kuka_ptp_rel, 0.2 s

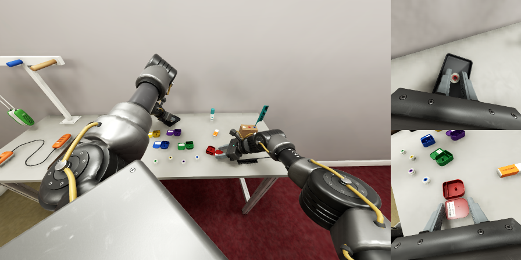R joints 77 -24 -103 32 -43 36 -132, 517 270 15, -24 69 -68, 94 33 0, 51. L joints 103 33 131 84 57 -23 -21, 519 679 26, 65 11 -75, 17 -98 0, 21. Torso joints 654. Camera 110 58 577, 54 51 -67, 69 -72 0

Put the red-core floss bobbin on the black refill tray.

R: PTP_REL {A1 0.01, A2 0.06, A3 0.08, A4 0.13, A5 -0.03, A6 -0.09, A7 -0.01}
R: GRIP(47.9)
L: PTP_REL {A1 0.10, A2 -0.21, A3 -0.14, A4 0.22, A5 -0.12, A6 -0.06, A7 -0.04}
L: GRIP(38.3)
